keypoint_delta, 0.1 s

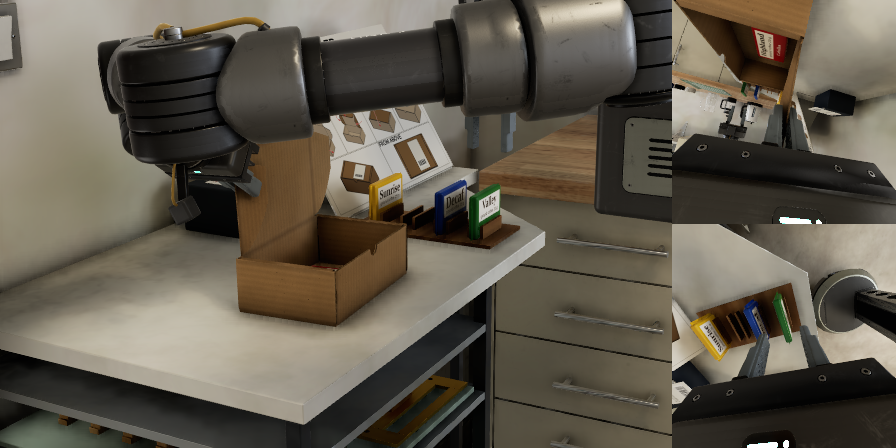R 218 348 1620, 0 100 0, 83 0 -56, 44. L -119 338 1348, 42 57 71, -88 4 48, 7. Camera 1403, -1 28 96, 100 3 0

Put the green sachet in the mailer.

R497534499500500500501500502 L500501500505501496493501502
